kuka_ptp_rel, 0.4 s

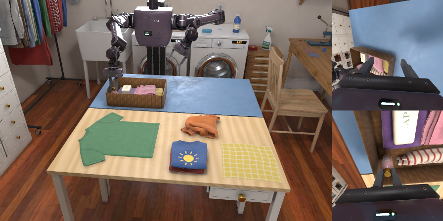R joints 101 2 -133 33 -62 34 -50, 723 -165 101, 21 0 -98, 0 100 0, 21. L joints 121 60 -112 104 -67 36 -39, 485 195 199, 0 -50 -87, 1 87 -50, 77. Torso joints 661. Base. Camera 2240 297 870, -85 -8 -51, -9 100 0

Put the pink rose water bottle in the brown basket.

R: PTP_REL {A1 -0.86, A2 -0.59, A3 -0.61, A4 -1.22, A5 0.52, A6 0.49, A7 0.01}
R: GRIP(16.3)
L: PTP_REL {A1 -0.04, A2 -0.09, A3 -0.03, A4 -0.13, A5 0.02, A6 0.03, A7 -0.04}
